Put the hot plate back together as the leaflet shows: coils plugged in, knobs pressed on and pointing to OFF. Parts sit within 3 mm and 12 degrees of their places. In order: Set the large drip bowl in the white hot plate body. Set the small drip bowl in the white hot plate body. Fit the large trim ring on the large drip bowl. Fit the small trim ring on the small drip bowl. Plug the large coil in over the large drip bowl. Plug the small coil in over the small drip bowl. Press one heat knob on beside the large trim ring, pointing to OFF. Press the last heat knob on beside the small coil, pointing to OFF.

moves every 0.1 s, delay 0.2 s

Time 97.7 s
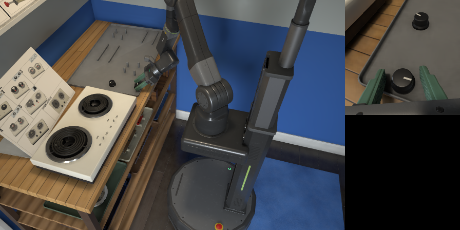C548 R452750528422561486482500598051e511620519

R501501499500500500460
R501501499500500500460
R501500499500500500460
hold
R501501499500500500464
R501501499
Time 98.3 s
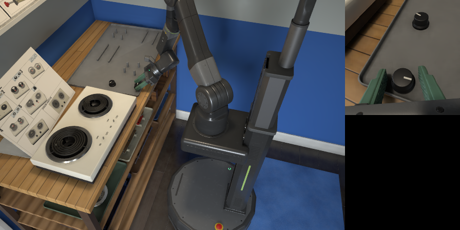C548 R452750528422561486482500598036e511620519

hold
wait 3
R501491499
R501480498
R501469495
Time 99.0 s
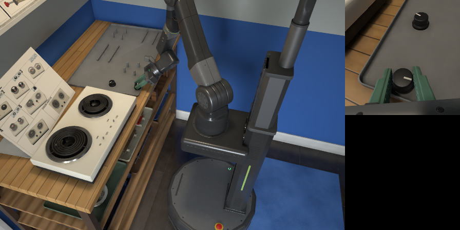C548 R452749528422561486483500598030e511620519

R499463492
R497461484
R496463478
R496472480
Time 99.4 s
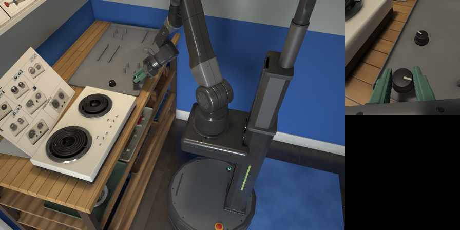C548 R451735525422561486483500598030e516611507

R497482486
R499492493
hold
hold
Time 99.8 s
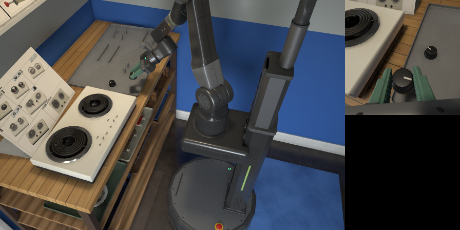C548 R450723518422561486483500598030e523602491

hold
hold
R500500492500497500500
R497500484500493500500
R494500474500488500500
